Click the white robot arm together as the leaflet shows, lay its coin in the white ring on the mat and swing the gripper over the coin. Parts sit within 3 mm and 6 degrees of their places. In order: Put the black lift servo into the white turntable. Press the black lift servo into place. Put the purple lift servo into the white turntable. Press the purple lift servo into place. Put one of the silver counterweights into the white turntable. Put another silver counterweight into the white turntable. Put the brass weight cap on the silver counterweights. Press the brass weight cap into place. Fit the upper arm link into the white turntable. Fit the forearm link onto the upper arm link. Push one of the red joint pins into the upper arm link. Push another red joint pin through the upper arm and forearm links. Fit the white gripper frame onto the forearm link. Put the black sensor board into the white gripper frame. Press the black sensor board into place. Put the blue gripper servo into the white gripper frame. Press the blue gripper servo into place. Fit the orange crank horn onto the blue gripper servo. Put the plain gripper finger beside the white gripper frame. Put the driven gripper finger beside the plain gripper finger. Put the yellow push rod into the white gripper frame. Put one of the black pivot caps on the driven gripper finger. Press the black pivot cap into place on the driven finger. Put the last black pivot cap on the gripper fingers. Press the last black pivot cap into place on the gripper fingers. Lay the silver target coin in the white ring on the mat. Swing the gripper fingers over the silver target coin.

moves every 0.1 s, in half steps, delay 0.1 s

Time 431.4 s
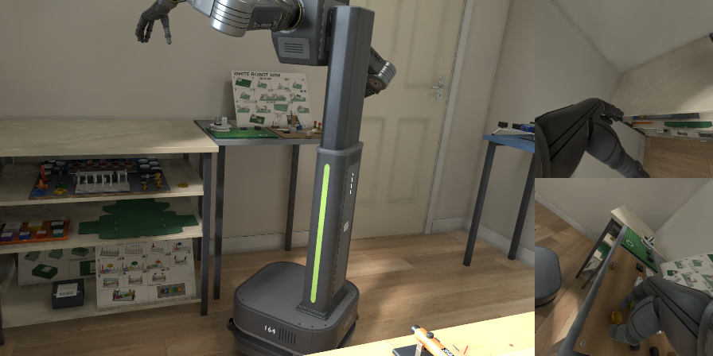C517 R581594772499600500400499492017t513519605i513560606m505537563r492533555l482532550e619522711 L416502609500600500587500450081t513510603i518411604m503410605r489410602l476412586e479483540

hold
hold
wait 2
Rt500506500i500494500
hold
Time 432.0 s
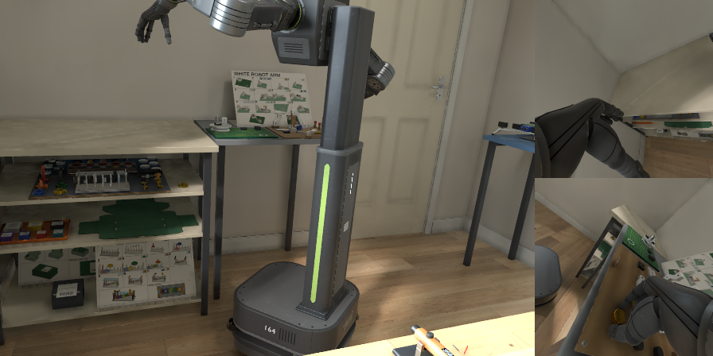C517 R581596772499600500400499492017t513519605i513560606m505537563r492533555l482532550e619523712 L416502609500600500587500450081t513510603i518411604m503410605r489410602l476412586e479483540

Ri500494500
Rt500505500i500493500
Rt500505500i501493500
Rt500503499i501495499
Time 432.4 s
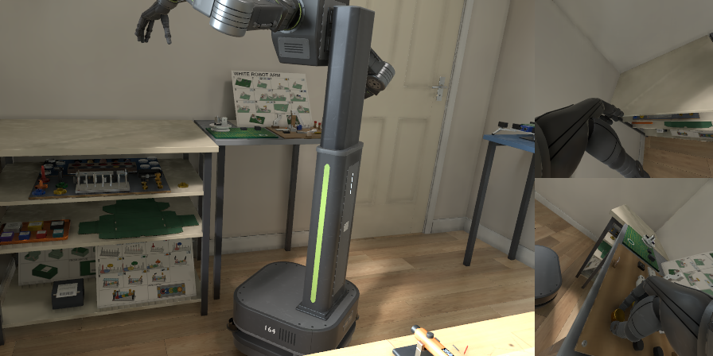C517 R581596772499600500400499492009t513524605i513554606m505537563r492533555l482532550e619523712 L416502609500600500587500450081t513510603i518411604m503410605r489410602l476412586e479483540

Rt500508498i501492497m500500498r500501498l500501499
Rt501511496i502489495m500500497r500500497l501500498
Rt501512496i501490496l501501498
Rt501513496i502489497m500500497r500500498l501501498
